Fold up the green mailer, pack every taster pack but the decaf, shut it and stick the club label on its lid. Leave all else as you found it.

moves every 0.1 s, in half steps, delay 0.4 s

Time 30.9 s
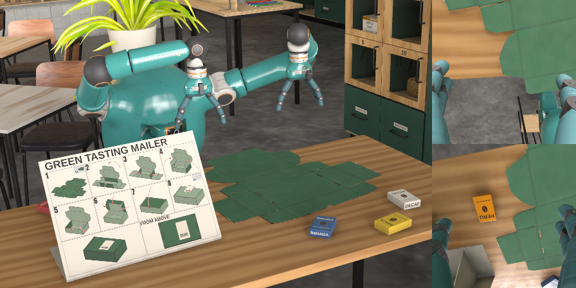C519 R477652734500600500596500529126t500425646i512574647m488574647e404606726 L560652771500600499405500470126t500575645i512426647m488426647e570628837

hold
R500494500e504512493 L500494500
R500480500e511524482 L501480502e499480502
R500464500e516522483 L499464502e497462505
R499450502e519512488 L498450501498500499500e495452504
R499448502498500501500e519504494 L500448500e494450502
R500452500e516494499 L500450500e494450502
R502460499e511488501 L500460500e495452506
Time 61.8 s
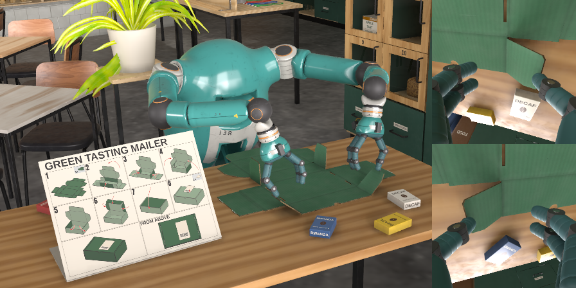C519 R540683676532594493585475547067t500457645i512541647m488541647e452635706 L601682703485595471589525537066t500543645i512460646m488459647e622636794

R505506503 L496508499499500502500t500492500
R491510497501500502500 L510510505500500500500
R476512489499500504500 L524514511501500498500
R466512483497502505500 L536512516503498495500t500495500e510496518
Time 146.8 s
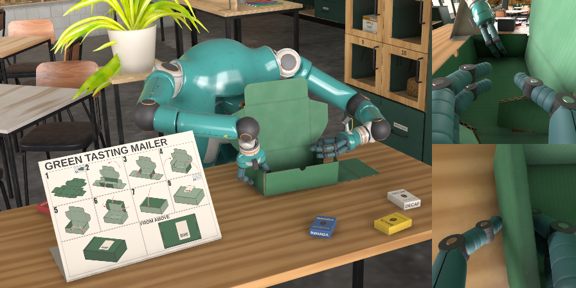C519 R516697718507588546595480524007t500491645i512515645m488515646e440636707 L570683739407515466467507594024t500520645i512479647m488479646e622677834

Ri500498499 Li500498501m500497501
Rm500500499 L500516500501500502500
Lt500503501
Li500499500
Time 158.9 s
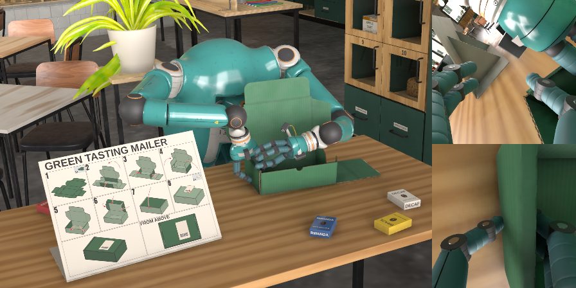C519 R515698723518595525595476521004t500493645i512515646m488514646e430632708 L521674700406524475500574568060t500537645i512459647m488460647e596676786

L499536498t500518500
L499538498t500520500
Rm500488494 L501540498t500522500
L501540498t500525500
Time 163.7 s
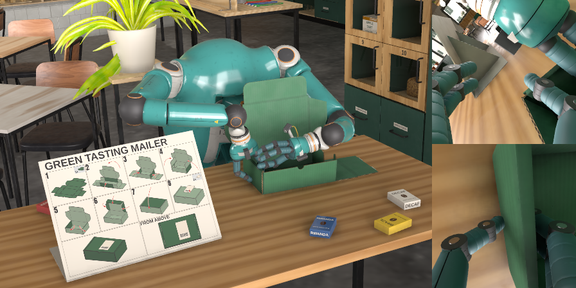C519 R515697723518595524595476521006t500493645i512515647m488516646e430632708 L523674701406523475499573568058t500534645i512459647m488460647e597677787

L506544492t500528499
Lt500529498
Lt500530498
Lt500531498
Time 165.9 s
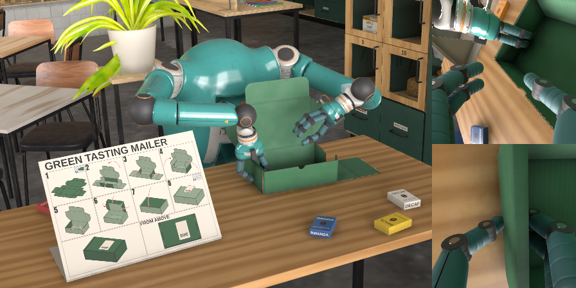C519 R516698723508596526595485527004t500493645i512514646m488514645e437632707 L561662722424562480542570558049t500534645i512467647m488467647e623655802

R500500500 L598522548507524454500
L598528540510526457500
L596534534513526461500e508460512
L589542534512524463500e508464520
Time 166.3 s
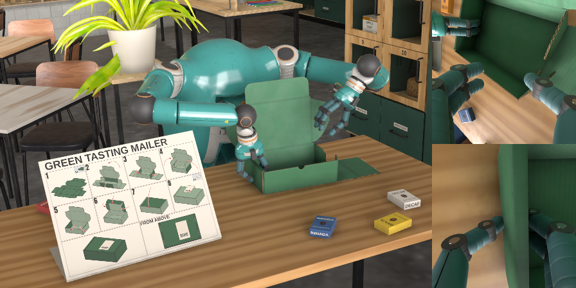C519 R516698723508596526595485527004t500493645i512514646m488514645e437631707 L582663737449585486571551548050t500534645i512467647m488467647e630643812

L570558531510518470500e507486525
L546572528507510481500
L525578522503504491500
L513570515
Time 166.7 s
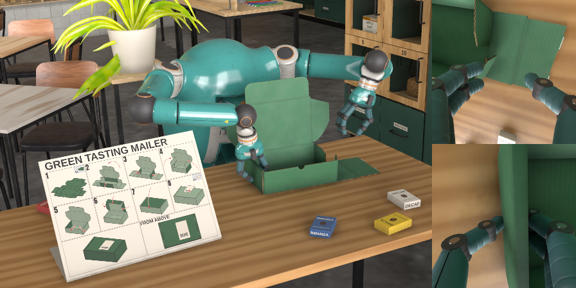C519 R516698723508596526595485527004t500493645i512514646m488514645e437631707 L603671746475597500590523536050t500534645i512467647m488467647e632636816

L504544507
L501514502
hold
hold
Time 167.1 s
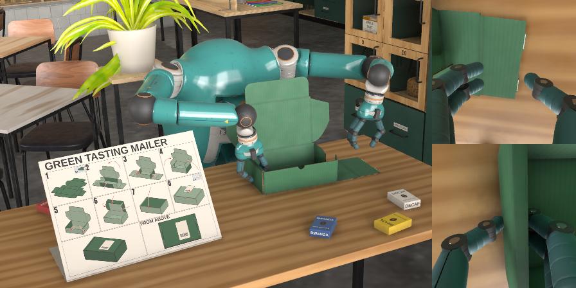C519 R516698723508596526595485527004t500493645i512514646m488514645e437631707 L610686751484599504594514532050t500534645i512467647m488467647e633639821

hold
hold
R498500501 L498500501
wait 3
L500528494
L503552491
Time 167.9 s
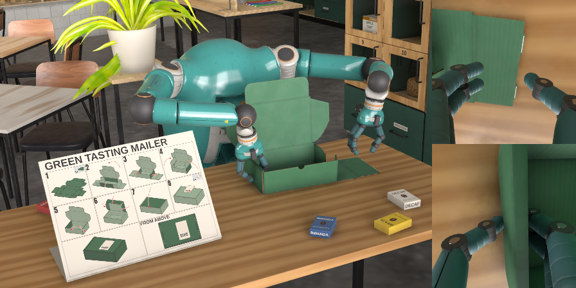C519 R516698723508596526595485527004t500493645i512514646m488514645e437631707 L610688751484599504594514532050t500534645i512467647m488467647e633640822

L502552493
L501534496
L499518498
hold
hold
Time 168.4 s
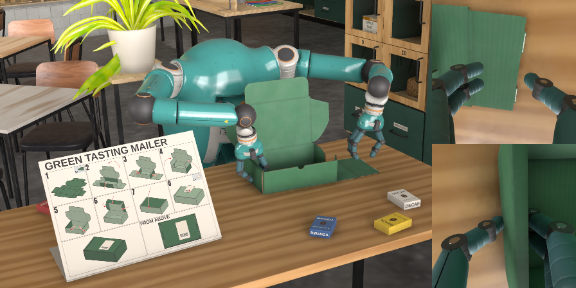C519 R516698723508596526595485527004t500493645i512514646m488514645e437631707 L611695750484599505594514532050t500534645i512467647m488467647e632643821

L486504496
L472506492t500501501
L468506491
L470506492t500499501
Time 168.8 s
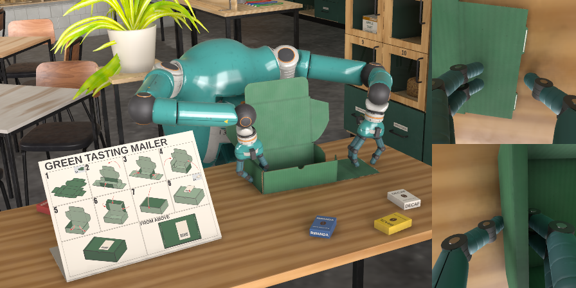C519 R516698723508596526595485527004t500493645i512514646m488514645e437631707 L611698749484599504594513532049t500534645i512467647m488467647e632644821

L480506496
L489504497t500496500
L494500500
L496492501t500494500
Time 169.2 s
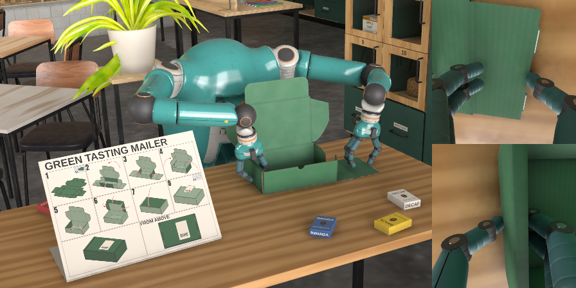C519 R516698724508596526595485528004t500493645i512514646m488514645e437631707 L606697748485599504594513532052t500537646i512467647m488467647e631645818

L498482501498500507500t500493499
L498474499497500509500t500492499
L495470497497500511500t500492499
Rt500519490i500483493m500483493 L491468497495500512500t500491499
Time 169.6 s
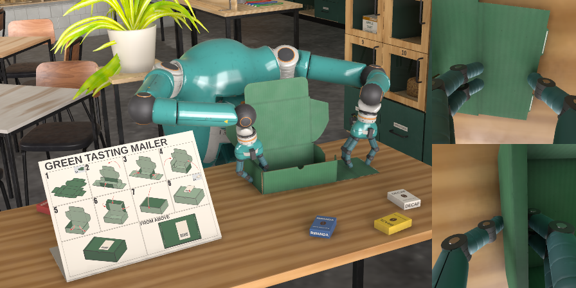C519 R515698723508596526595485527004t500493645i512514646m488514645e437631707 L605697747485599504594512532054t500538646i512467647m488467647e631645818

L488466495495500510500t500491498
L484468494497500509500t500490498
L481470493497498511500t500489498
L484474494497498511500t500498500
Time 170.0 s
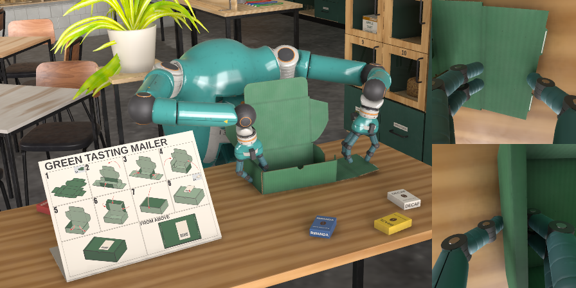C519 R515698723508596526595485528004t500493645i512514646m488513645e437631707 L605692747480598503593518532053t500538646i512467647m488467647e632643819

L486476496497500509500t500504501e501488498
L486480496497500509500t500506501
L491488497
hold
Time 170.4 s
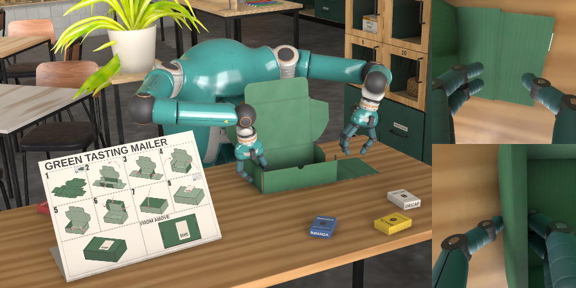C519 R516698723508596526595485527004t500493645i512514646m488513645e437631707 L601685746473596500591526533044t500528644i512467647m488467647e632642819

hold
hold
R500510500 L531502512504502486500
R500516500 L560506519509504474500
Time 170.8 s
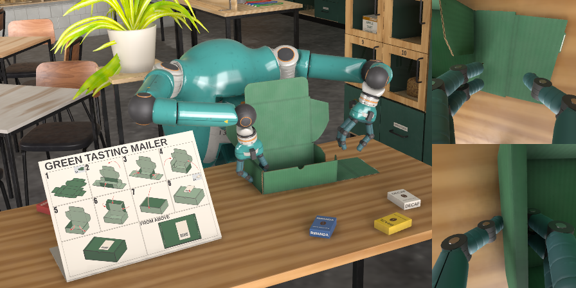C519 R516698723508596526595485527004t500493645i512514646m488513645e437631707 L599682745468595498590531532049t500533645i512467647m488467647e632641819

R500516500 L558524518508504477500
L537544512506502484500
R500516500 L518536505
L507514502
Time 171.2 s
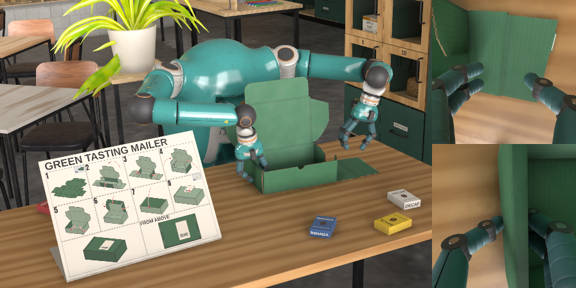C519 R516698723508596526595484528003t500493645i512514646m488513645e437631707 L605682748477597501592522532049t500534645i512467647m488467647e632639820

Rt500522488i500485493m500486495
L501500498
L501504498
L501526498
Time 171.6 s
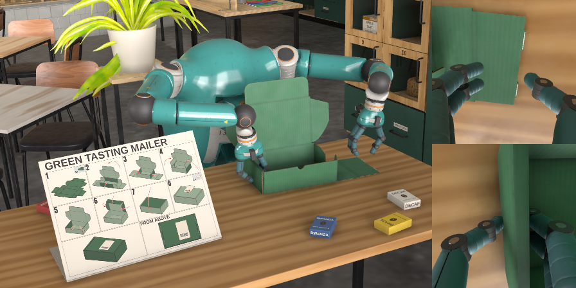C519 R516698723508596526595484528003t500493645i512514646m488513645e437631707 L610689750484599504594514531050t500534645i512467647m488467647e633640821

L499550498
L500550500
Rt500520488i500483493m500484494 L502536499
L502518499
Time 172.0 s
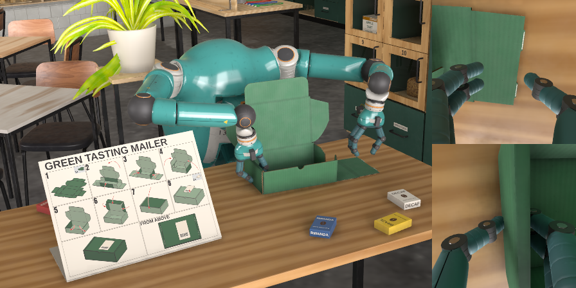C519 R516698723508596526595484528003t500494644i512515646m488514645e437631707 L610691750484599504594514531050t500534645i512467647m488467647e633641821

L499508498
hold
hold
L486506494t500501501
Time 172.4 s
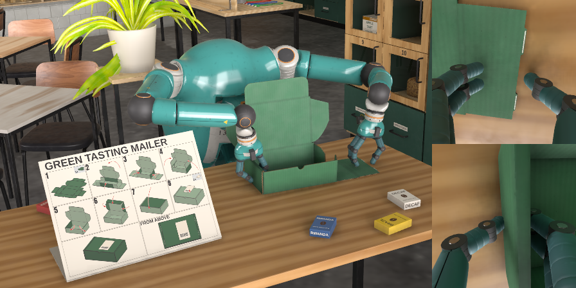C519 R516698723508596526595484528003t500494644i512515646m488514645e437631707 L611698750484599504594514531049t500533645i512467647m488467647e632644821

L472504490
L465506488501502502500
L467506489
L477506494
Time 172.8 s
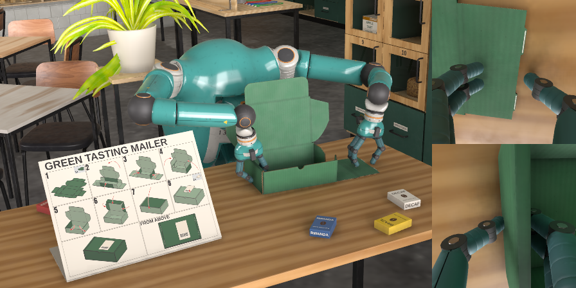C519 R516698723508596526595484528003t500494644i512514646m488514645e437631707 L610698749485599504594513531050t500535645i512467647m488467647e632645821

L489504497t500496500
L494500500t500493500
L498492499t500491499
L498484499498500507500t500490499
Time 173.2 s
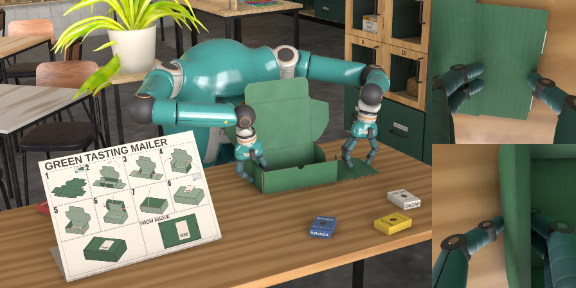C519 R516698723508596526595484528003t500494644i512514646m488514645e437631707 L604697747486599504594512531055t500540646i512467647m488467647e631646818

L495474497497500509500t500489499
L493470498497498511500t500488498
L490468495497498511500t500487498
L486470494497500511500
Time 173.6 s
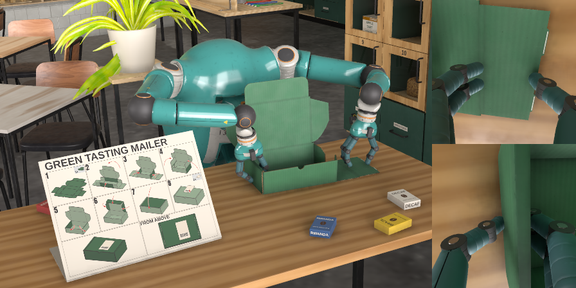C519 R516698723508596526595484528003t500494644i512514646m488514645e437631707 L604696748484599504594514531055t500540646i512467647m488467647e631645818

L483470493497500511500t500486498
L481472493498500513500t500485498
L479476492498500513500t500484497e501492502
L476478490495500512500t500484497
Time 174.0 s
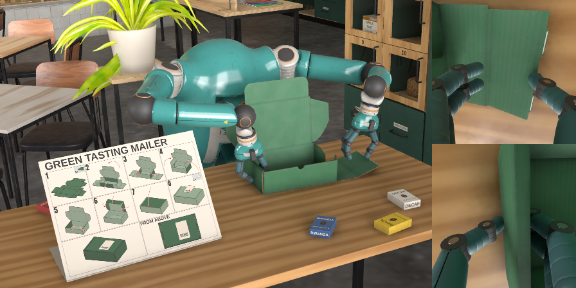C519 R516698723508596526595484528003t500494644i512514646m488514645e437631707 L604689747478598502593520531055t500539646i512467647m488467647e632643819

L474482491495500512500t500484497
L481494493t500485497
Lt500486498
L490508495500502506500
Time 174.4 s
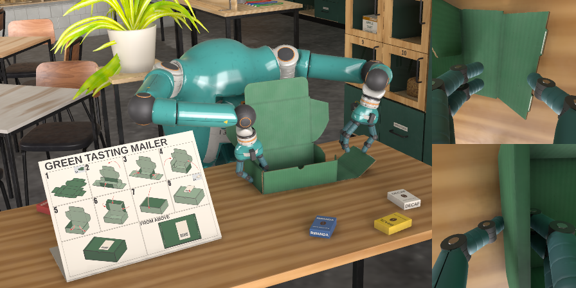C519 R516698723508596526595485528003t500494644i512514646m488514645e437631707 L601683747472596500591526532052t500536645i512467647m488467647e632641819

Lt500491499
Lt500493500
Lt500495500
Lt500497501
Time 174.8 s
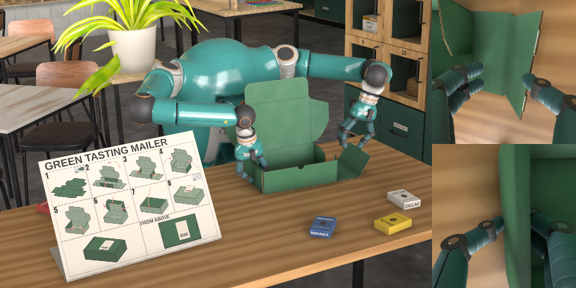C519 R516698723508596526595484527003t500494644i512514646m488514645e437631707 L600681746470595499590529532045t500529644i512467647m488467647e632640819

Lt500498501
Lt500499501
Lt500499500
Lt500498500
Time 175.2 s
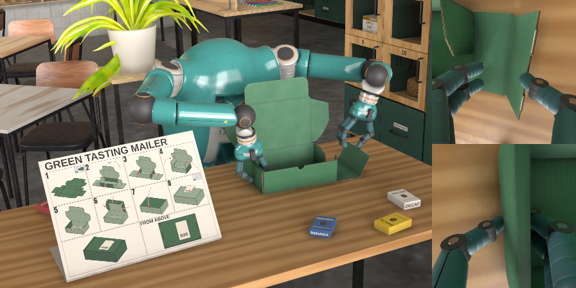C519 R516698723508596526595484527003t500494644i512514646m488514645e437631707 L600681746470595499590529532044t500528644i512467647m488467647e632640819

L499514498498502507500t500497500
L523520506497502511500
L546524513496500516500
L557524516494498516500
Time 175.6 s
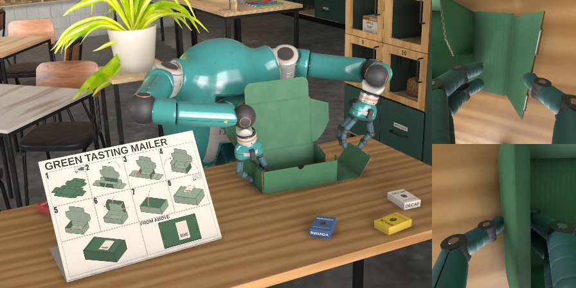C519 R516698723508596526595484527003t500494644i512514646m488514645e437631707 L600681746470595499590529532049t500534646i512467647m488467647e632641818

L555524515493498517500t500501500
L538540509492498523500t500503500
L518548503492498528500t500504500
L497534497494498523500
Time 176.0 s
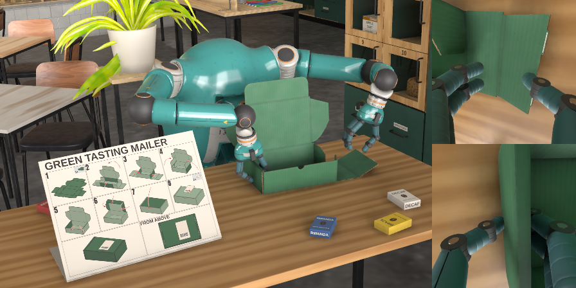C519 R516698723508596526595484527003t500494644i512514646m488514645e437631707 L607685748462592497587537531046t500530646i512467647m488467647e633642825

L481514493494498516500
L467502489494498514500
L462492484497498518500
L462474478499498519500e497506482
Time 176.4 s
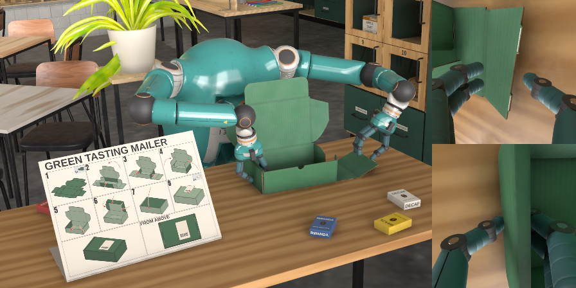C519 R516698723508596526595484527003t500494644i512514646m488514645e437631707 L612693750447584491579553530049t500533646i512467647m488467647e633647829

L465456475500498521500e497498478
L465436479498498521500
L464426484496498520500
L462438486496498514500
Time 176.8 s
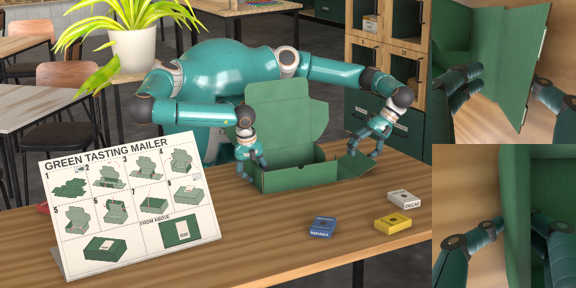C519 R516698723508596526595484527003t500494644i512514646m488514645e437631707 L604690747437577488572563530050t500534646i512467647m488467647e632650828

L461452487497500509500t500498500
L458462485498500509500
L451462483498500509500t500497499
Rt500521489i500485494m500485494 L435464478t500496499
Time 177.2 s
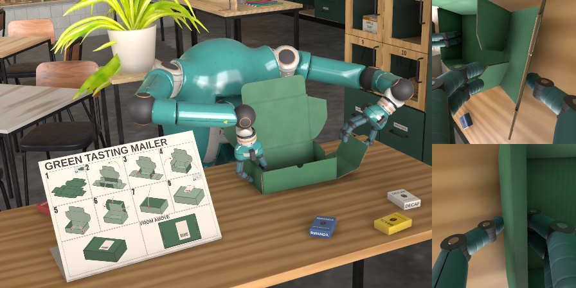C519 R515698723508596526595484527003t500494644i512514646m488514645e437631707 L596676743428567486562573529052t500536646i512467647m488467647e632649825

L419470472500500500500t500495499e493494464
L409486469504500493500t500495500
L414502472506502484500t500499500
L421522474506502477500t500501501
